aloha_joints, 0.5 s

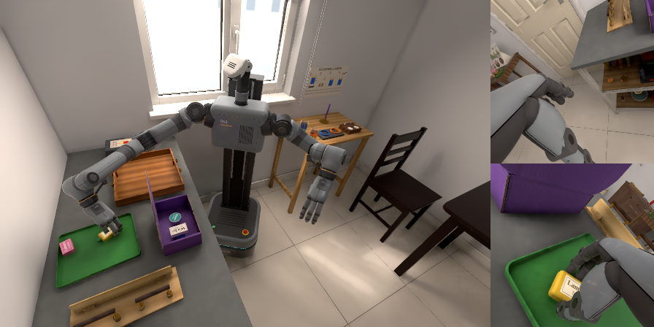R joints 37 56 -15 64 91 -84 -66, 615 -428 29, -1 0 -100, 44 90 0, 44, tips 17 17 124, 26 78 125, 6 78 125, -13 40 66. L joints 2 61 21 130 72 -89 10, 481 358 202, 0 0 -100, -94 34 0, 96, tips 17 13 122, 29 -106 123, 6 -107 125, -18 -107 121. Torso joints 564. Base. Camera 1098 133 860, -78 -6 -62, -14 99 9
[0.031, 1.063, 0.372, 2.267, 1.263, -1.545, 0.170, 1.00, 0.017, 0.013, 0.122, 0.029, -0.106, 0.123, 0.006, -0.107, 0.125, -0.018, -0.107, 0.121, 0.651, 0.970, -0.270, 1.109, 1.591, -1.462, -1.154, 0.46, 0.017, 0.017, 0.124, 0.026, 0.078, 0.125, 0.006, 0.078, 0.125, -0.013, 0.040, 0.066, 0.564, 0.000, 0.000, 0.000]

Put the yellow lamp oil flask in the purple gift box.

[0.030, 1.063, 0.374, 2.268, 1.263, -1.545, 0.169, 1.00, 0.017, 0.013, 0.122, 0.029, -0.106, 0.123, 0.006, -0.107, 0.125, -0.018, -0.107, 0.121, 0.654, 0.984, -0.261, 1.130, 1.596, -1.477, -1.134, 0.26, 0.017, 0.026, 0.122, 0.026, 0.072, 0.124, 0.006, 0.072, 0.124, -0.013, 0.040, 0.063, 0.564, 0.000, 0.000, 0.000]
